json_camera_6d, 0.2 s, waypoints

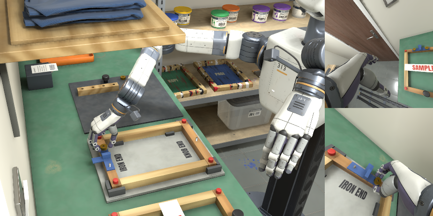R -203 133 1330, -5 83 56, -93 17 -33, 27, tips 15 26 124, 24 68 125, 6 68 125, -10 40 62, -22 40 56. L 241 95 800, -5 83 56, 59 -43 69, 96, tips 15 12 123, 21 -106 124, 4 -106 125, -13 -107 122, -28 -104 102. Base. Camera 924, 5 -83 -56
{"right": {"position": [-0.203, 0.133, 1.330], "rotation": [0.369, 0.536, -0.760, -0.928, 0.172, -0.329], "gripper": 0.027, "thumb": [0.015, 0.026, 0.124], "index": [0.024, 0.068, 0.125], "middle": [0.006, 0.068, 0.125], "ring": [-0.010, 0.040, 0.062], "little": [-0.022, 0.040, 0.056]}, "left": {"position": [0.241, 0.095, 0.800], "rotation": [-0.808, -0.362, 0.466, 0.588, -0.426, 0.688], "gripper": 0.096, "thumb": [0.015, 0.012, 0.123], "index": [0.021, -0.106, 0.124], "middle": [0.004, -0.106, 0.125], "ring": [-0.013, -0.107, 0.122], "little": [-0.028, -0.104, 0.102]}, "base": [0.000, 0.000, 0.000]}

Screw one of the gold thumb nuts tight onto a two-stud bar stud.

{"right": {"position": [-0.204, 0.133, 1.330], "rotation": [0.699, 0.420, -0.579, -0.714, 0.363, -0.599], "gripper": 0.020, "thumb": [0.015, 0.029, 0.125], "index": [0.024, 0.063, 0.125], "middle": [0.006, 0.063, 0.125], "ring": [-0.010, 0.040, 0.066], "little": [-0.021, 0.039, 0.060]}, "left": {"position": [0.240, 0.095, 0.800], "rotation": [-0.808, -0.361, 0.466, 0.587, -0.426, 0.688], "gripper": 0.096, "thumb": [0.015, 0.012, 0.123], "index": [0.021, -0.106, 0.124], "middle": [0.004, -0.106, 0.125], "ring": [-0.013, -0.107, 0.122], "little": [-0.028, -0.104, 0.102]}, "base": [0.000, 0.000, 0.000]}
